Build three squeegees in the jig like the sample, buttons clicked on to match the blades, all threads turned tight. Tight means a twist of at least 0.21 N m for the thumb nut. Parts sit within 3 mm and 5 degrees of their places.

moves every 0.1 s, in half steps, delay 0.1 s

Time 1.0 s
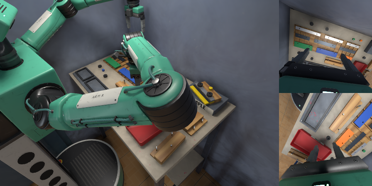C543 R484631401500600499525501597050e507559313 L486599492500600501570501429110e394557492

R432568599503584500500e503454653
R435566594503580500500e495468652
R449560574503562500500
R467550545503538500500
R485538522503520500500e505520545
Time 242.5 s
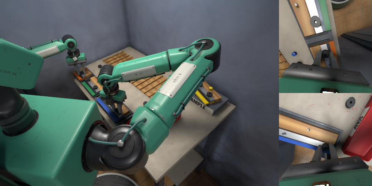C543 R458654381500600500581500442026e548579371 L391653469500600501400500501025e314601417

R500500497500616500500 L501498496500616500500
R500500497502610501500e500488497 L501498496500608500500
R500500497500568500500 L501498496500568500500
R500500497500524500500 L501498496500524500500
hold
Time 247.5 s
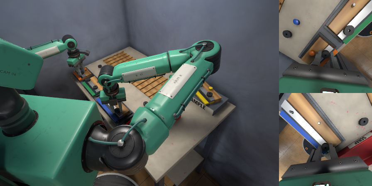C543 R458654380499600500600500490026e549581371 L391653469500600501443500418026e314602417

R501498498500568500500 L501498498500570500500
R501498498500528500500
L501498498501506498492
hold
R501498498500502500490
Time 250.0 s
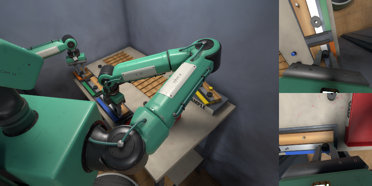C543 R458654381499600499569500428026e548579371 L391653469500600500403500478026e314602417

hold
L500498497
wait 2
L500496497
L500486497502502501500
L501474498
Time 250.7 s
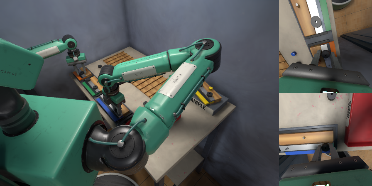C543 R458654381499600499569500428026e548579371 L391653469500600500402500478035e314601417

L504468501501492498500
L508470509501474498500
L515482520500444500500
L523492529500416500500
L527498534500400500500e542498518
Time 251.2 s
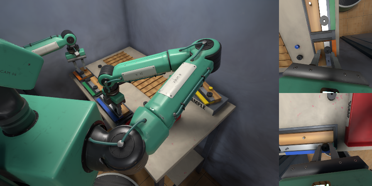C543 R458654381499600500569500428026e548579371 L392647471500600501409500458035e316600418

Re500498500 L530498536500394500500e549494519
L529498538500392500500e551498520
Re500508500 L529500538500392500503e553500517
L529498538502392501500e552500515
Re500502500 L529498538502392501500e554502515
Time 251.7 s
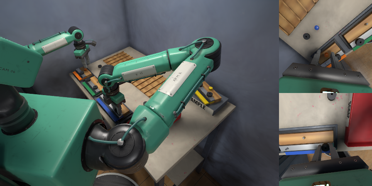C543 R458654381499600500569500428026e548579371 L400647482500600501485501401038e328599422

L529496538500392500500e557498512
L527498537500390500500e558500513
L529496538503390500500e558500510
L529496538503394500500e564498510
L525500536500398500500e568502508
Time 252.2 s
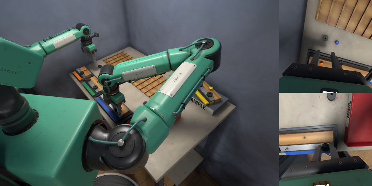C543 R458654381499600499569500428026e548579371 L408647493500600501577501437038e343598426

R500498497 L524498531500410500500e563500504
L515510520503440500500
R500498497500506500500 L507520508503468500500
R500498497500528500500 L502526501500486500500
R500498497500546500500e499490502 L500524497
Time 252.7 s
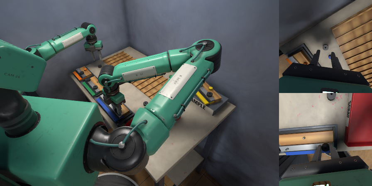C543 R458654380499600500568500427026e548580370 L413649500500600501600500500038e354599427

R500498497500534500500 L500512497
hold
hold
hold
L500514497
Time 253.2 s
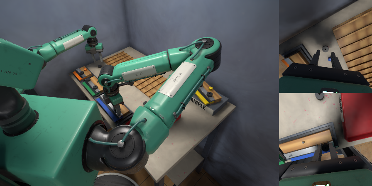C543 R458654380499600500551500414025e548578371 L413653501499600501600501501038e354600427

L498532496501502498500
L498542496
L500538497
L500528497
L500516497500500500493
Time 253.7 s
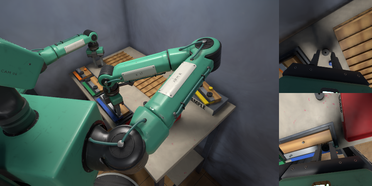C543 R458654380499600500551500414025e548578371 L413662500500600501600500500038e354606427

hold
hold
hold
L500498497502500501486
hold
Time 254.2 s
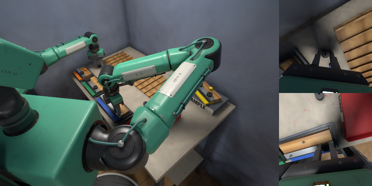C543 R458654380499600499551500414025e548578371 L413664500500600501600500500026e354606427

hold
hold
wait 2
R501498498501502498510 L500484497
L500464497
L498432496
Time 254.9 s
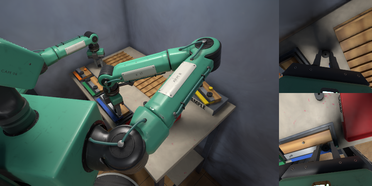C543 R458654380500600500550500413035e548578371 L413662500500600502600500500026e354606427

L495410493500494500500
R497488498 L483424486498470499500
R498476499500498500500 L468454479498444499500e464476497
R502468501500492500500e509490489 L452476470500420500500
R508470503500478500500 L442486464500400500500e429498490
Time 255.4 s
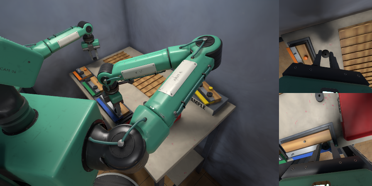C543 R458649381500600500552500415035e548575370 L406644496500600502592500538026e344597426

R518482507500450500500 L438492459498392499500e427504486
R530490514500422500500 L440486460498390499500e431498484
R537500514498404499500 L440492457497390500500e434506481
R539498518500396500500 L441486461498390499500e435498479
R540500517500392500500 L441490461498394499500
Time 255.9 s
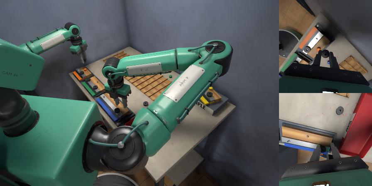C543 R466647385500600499596500471035e556579363 L390642486500600501515499599026e323597421

R539498518500392500500 L448490466499406502500
R542500518500392500500 L464496474499434502500
R542500518502392501500 L483494486500462500500
R542500518502392501500e521516471 L492496494500484500500
R539500518501392498500e521510473
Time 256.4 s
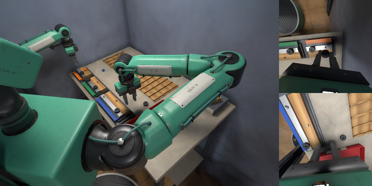C543 R477647390499600499575501566035e563585355 L382641480500600501462499593026e314598417

R539498518501392498500e516512477
R539498518500392500500e516512477
R540498517500394500500
R540498517500394500500
R538498517500398500500
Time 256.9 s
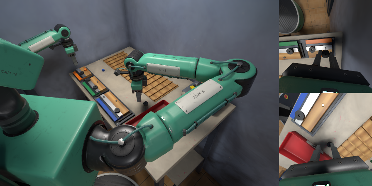C543 R487647395499600500494500600035e567588349 L381641480500600501462499593026e314598417

R532500515500410500500
R521512509501438498500
R512522504501466498500e500508500
R506526499500486500500e499506502
R501522498500496500500
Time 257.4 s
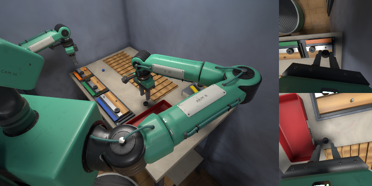C543 R493651398500600499438500579035e570592345 L381641480500600501462499593026e314598417

R500514497
hold
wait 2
R498498499
hold
R497498498
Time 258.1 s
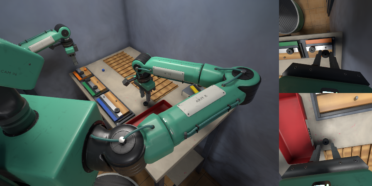C543 R493653398500600500438500579035e570592345 L381641480500600501462499593026e314598417

hold
R498498499
hold
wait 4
R500516497 L501510498
R500532497 L500524500
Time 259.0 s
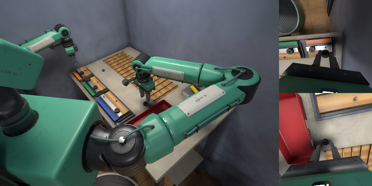C543 R493654399500600500438500579035e570593346 L381641480500600501462499593026e314599417

R498540499500498500500 L498532499e503510502
R498538499 L498534499e502508501
R498530499 L498528499
R500518497500500500496 L498520499
L498512499
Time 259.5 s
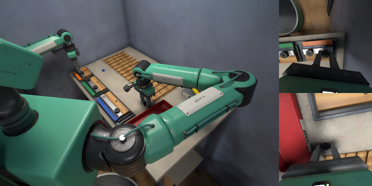C543 R493663398500600499438500578035e569597347 L381649481500600501462499593026e314601417

R500500497500500500485 L500510497
L500508497
L500508497
hold
hold
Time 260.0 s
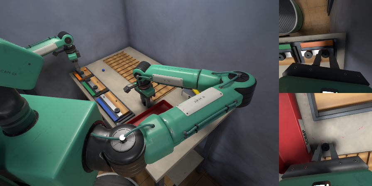C543 R493664398500600499438500578027e569597347 L381652481500600501462499593026e314602416

L498498499
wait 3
R498484499 L500502497500546500505
R498464499 L500504497500594500500
R498432499 L500506497500612500500
R493412499500492500500e499482502 L500506497500614500500e506498502
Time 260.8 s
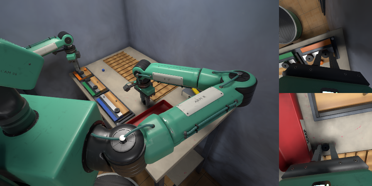C543 R493659398500600499438500578027e569594346 L381652481500600501506499600025e314603417

R469426504500468500500e482466526 L500506497500614500500
R441456510500442500500e465466554 L498506499500614500500
R415476517500416500500e450478575 L498506499500614500500
R398486519500398500500 L498506499500614500500
R391490518500392500500 L498506499500614500500e505500504
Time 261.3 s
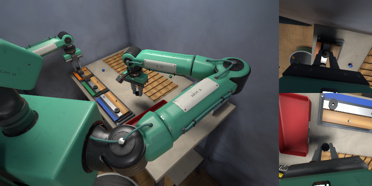C543 R479645401500600499407500537027e559588361 L381652481500600501590500543025e314602416

R389492517500390500500 L498506499500614500500
R391492518502390501500e418498581 L498506499500614500500
R393490519502390501500 L500506500500614500500
R397490518500394500500 L501506498500614500500
R406492515500404500500 L501506498500614500500e505500504
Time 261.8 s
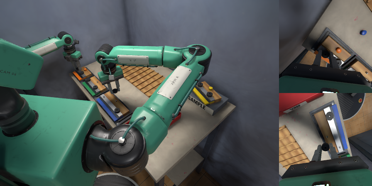C543 R449642406500600500421500439027e536588383 L381652481500600501581501442025e314602417

R436494510502432501500 L501506498500614500500
R466496504502462501500 L501506498502606501500
R489498501499484502500 L501506498502566501500
L501506498500524500500
hold
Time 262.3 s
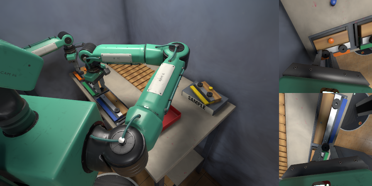C543 R436641408500600499455499411027e527589388 L381652481500600501512501401025e314602417

hold
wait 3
R504500498
hold
hold
hold
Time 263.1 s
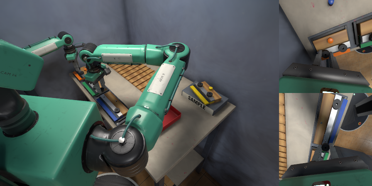C543 R437642408500600499455499411027e527589388 L381652481500600501512501401025e314602417

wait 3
R500510500 L501506498500548500500
R500524500 L501506498500580500510e503498502
R501534498 L501506498500518500508
R500534497 L501504498500434500505
R500526497 L500496497500394500500
